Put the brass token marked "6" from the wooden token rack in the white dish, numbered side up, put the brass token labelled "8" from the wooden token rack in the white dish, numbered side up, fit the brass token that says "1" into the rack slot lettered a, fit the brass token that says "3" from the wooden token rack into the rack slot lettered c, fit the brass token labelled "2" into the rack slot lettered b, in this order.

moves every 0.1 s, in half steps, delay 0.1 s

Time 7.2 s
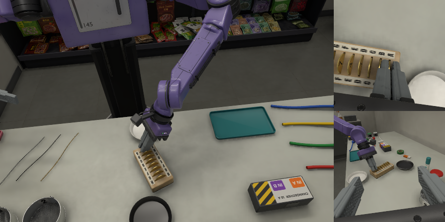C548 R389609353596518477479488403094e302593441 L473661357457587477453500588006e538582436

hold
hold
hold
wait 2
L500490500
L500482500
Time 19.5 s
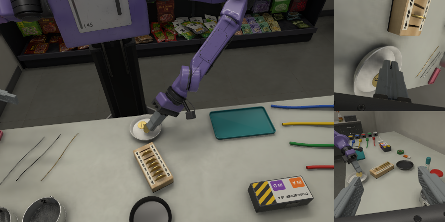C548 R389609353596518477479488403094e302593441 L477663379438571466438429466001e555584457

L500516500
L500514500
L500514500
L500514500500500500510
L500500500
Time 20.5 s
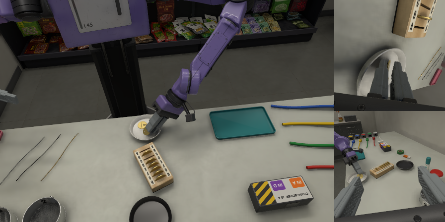C548 R389609353596518477479488403094e302593441 L477665379438571466438429466011e555586456

L506500503
L511498507
L517496510
L521492512498502500500
L520480504493512493500
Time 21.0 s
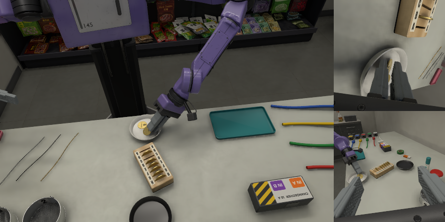C548 R389609353596518477479488403094e302593441 L478665379438571466438429466011e556586458

L515466493483526486500
L510454479474544477500
L507448469467556473497
L502452456463562468500
L499462448461564468500
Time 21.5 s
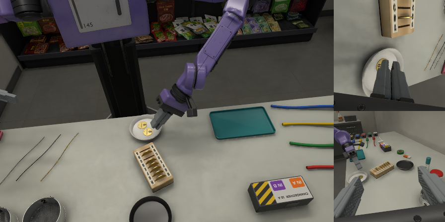C548 R389609353596518477479488403094e302593441 L481658377439573470425434492006e556584459

L496474435459566466500
L495484427459566466500
L494490423459566466500
L492494421459566466500
L492496421459566466500
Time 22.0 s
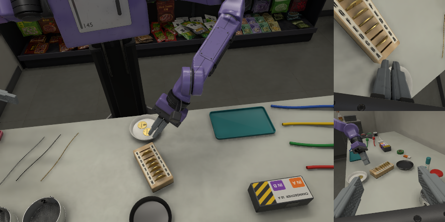C548 R389609353596518477479488403094e302593441 L480653364445580476420458543006e550582448

L492498423459566466500
L493506427461564468500
L494512435463560470500
L497518449470550475500
L497520466476536482500
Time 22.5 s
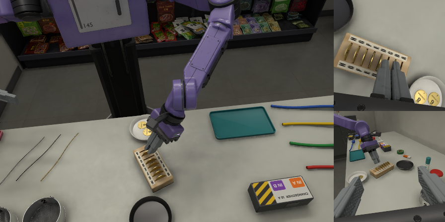C548 R389609352596518477479488403094e302593441 L479654350453585477442489581006e539583437

L500514480485522488500
hold
hold
hold
hold
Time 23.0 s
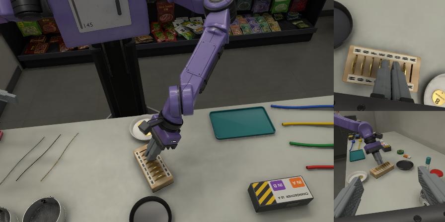C548 R389609353596518477479488403094e302593441 L479656346455586476452500588006e535585433

L500508500
L500514500
L500522500
L500524500
L500520500
L500514500
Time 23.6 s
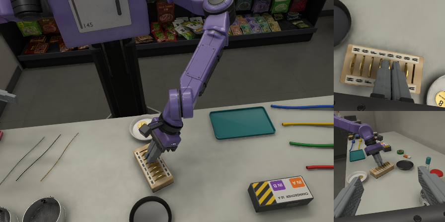C548 R389609353596518477479488403094e302593441 L479660346455586476452500588006e535586433

hold
hold
hold
L500500500500500500494
hold
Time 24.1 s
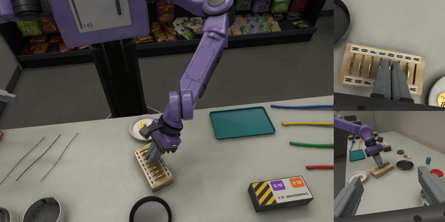C548 R389609353596518477479488403094e302593441 L479661346455586476452500588003e535587433

hold
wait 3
L500492500
L500482500
L500468500
L500460500
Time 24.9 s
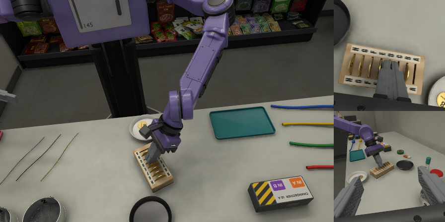C548 R389609352596518477479488403094e302593441 L479660346455586476452500588001e535587433

L500456500
L500456504
L490462519500500498500
L480468540
L470486555
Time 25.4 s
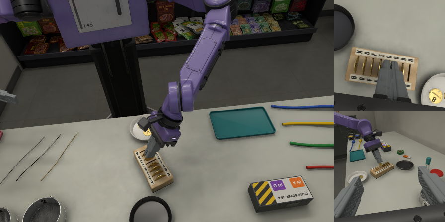C548 R389609352596518477479488403094e302593441 L479652347456586476452500588001e536583434

L470504559502500498500
L475524548
L485532529
L493528513
L497518506
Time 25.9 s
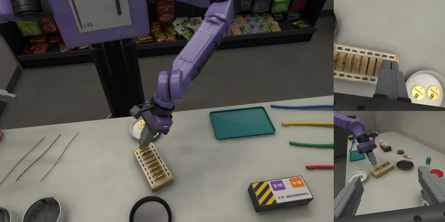C548 R389609353596518477479488403094e302593441 L474653356457587476452500588001e539580437

hold
hold
hold
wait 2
L500500502e496490498
L498502502e496492498
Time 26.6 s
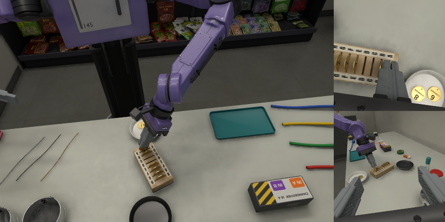C548 R389609352596518477479488403094e302593441 L473655357457587477452500588001e539581437

L498504502e496494498
L500508500e498502498
L500512500e498504498
L500514500e498506498
L500514500e498506498
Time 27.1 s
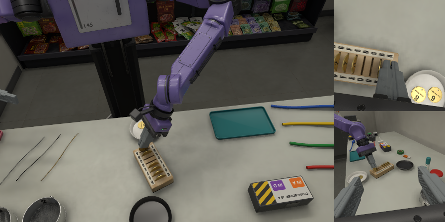C548 R389609353596518477479488403094e302593441 L473657357457587477452500588001e539580437

L500514500e498508498
L500514500e500508500
L500516500e498508498
L502516500e500508500
L502516500e498506498
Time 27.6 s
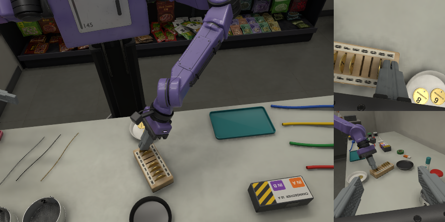C548 R389609353596518477479488403094e302593441 L473660357457587477452500588001e539582436

Le500504500
hold
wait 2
L500502500
hold
L500502500500500498510
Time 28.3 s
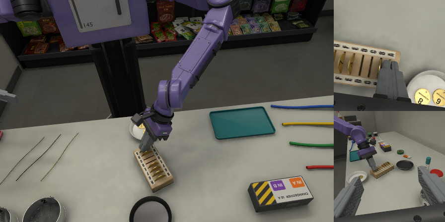C548 R389609353596518477479488403094e302593441 L473661357457587476452500588001e538582436

L500502500500500498507
hold
hold
hold
hold
hold
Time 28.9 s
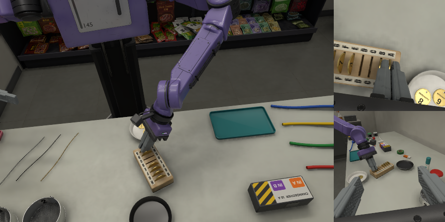C548 R389609353596518477479488403094e302593441 L473661357457587477452500588006e538582436

L500492500
L500484500
L500472500
L500466500
L505470492
L510480483500500502500
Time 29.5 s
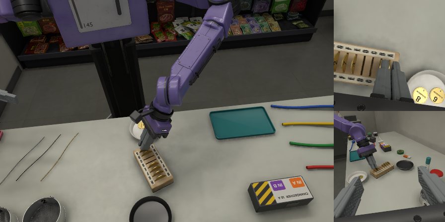C548 R389609353596518477479488403094e302593441 L473657357457587476452500588006e539581436

L512494479
L510504481
L507508489
hold
hold
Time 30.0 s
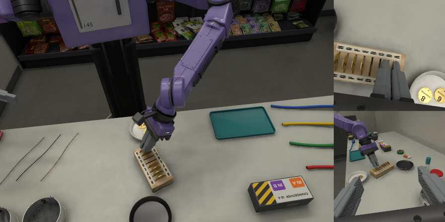C548 R389609352596518477479488403094e302593441 L475656353457587476452500588006e538581436

hold
L500506500
L500514498
L500522498
L500524498
L500520500
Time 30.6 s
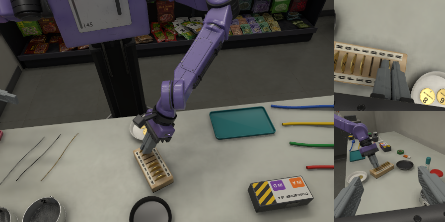C548 R389609353596518477479488403094e302593441 L475659353457587477452500588006e538582435

L500516500
hold
hold
hold
L500500500500500500494
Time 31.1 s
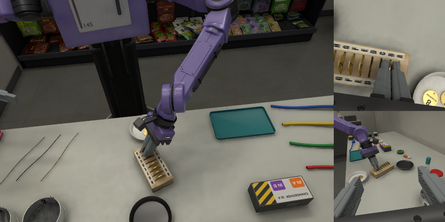C548 R389609353596518477479488403094e302593441 L475661353457587476452500588006e537584435

hold
hold
hold
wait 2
L500490500
L500480500
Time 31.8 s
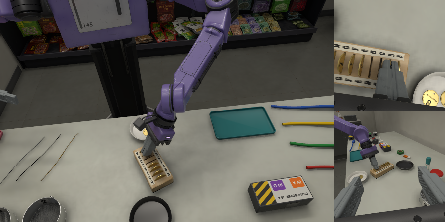C548 R389609353596518477479488403094e302593441 L475661353457587477452500588001e537584435

L500470500
L500464502
L500464502
L502468500
L505478490
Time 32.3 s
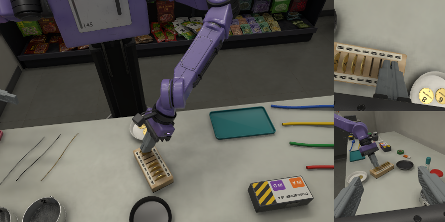C548 R389609353596518477479488403094e302593441 L475656353457587476452500588001e538581436

L510488483
L512502479
L510512481500500502500
L507514489
hold
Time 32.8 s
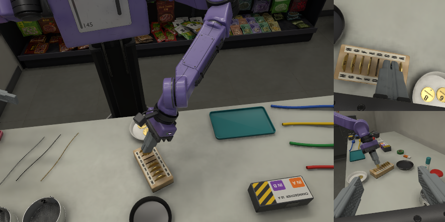C548 R389609353596518477479488403094e302593441 L477654351457587477452500588001e537581435

L502504498498500500500
hold
L500500500
hold
L500500500
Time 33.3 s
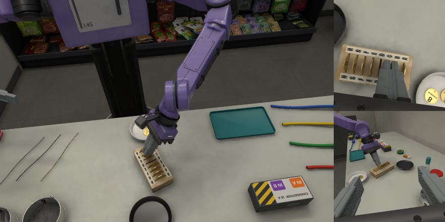C548 R389609353596518477479488403094e302593441 L477655350456587476452500588001e537582435

L500504500
L500508500
L500512500
L500514500
L500516500
L500516500
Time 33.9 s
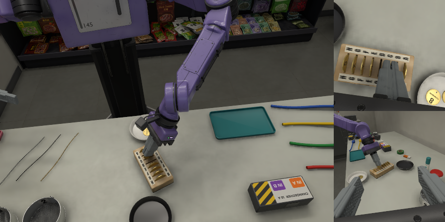C548 R389609353596518477479488403094e302593441 L477657350456587476452500588001e537583435

L500516500
L500514500
L500514500
L500514500
L500512502
